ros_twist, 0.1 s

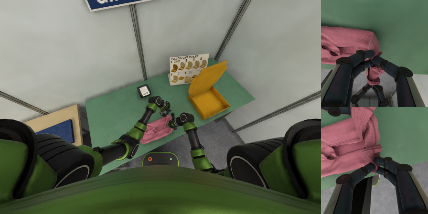R 379 -98 117, 16 2 -99, 22 -98 1, 0, tips 0 -6 142, 12 7 145, -12 8 145. L 486 -47 119, -16 -10 -98, 43 -90 2, 0, tips 0 5 141, 12 -8 145, -12 -8 144. Base. Head 0 62. Camera 97 0 993, 47 0 -88, 0 -100 0

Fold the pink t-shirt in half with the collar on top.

right_twist: {linear: {x: -0.004, y: 0.007, z: 0.007}, angular: {x: 0.00, y: 0.00, z: 0.00}}
right_gripper: {position: 0.000}
right_thumb: {thumb_x: 0.000, thumb_y: 0.000, thumb_z: 0.000}
right_index: {index_x: 0.000, index_y: 0.000, index_z: 0.000}
right_middle: {middle_x: 0.000, middle_y: 0.000, middle_z: 0.000}
left_twist: {linear: {x: -0.004, y: 0.007, z: 0.007}, angular: {x: 0.00, y: 0.00, z: 0.00}}
left_gripper: {position: 0.000}
left_thumb: {thumb_x: 0.000, thumb_y: 0.000, thumb_z: 0.000}
left_index: {index_x: 0.000, index_y: 0.000, index_z: 0.000}
left_middle: {middle_x: 0.000, middle_y: 0.000, middle_z: 0.000}
cmd_vel: {linear: {x: 0.000, y: 0.000}, angular: {z: 0.00}}
head: {pan: 0.00, tilt: 0.00}
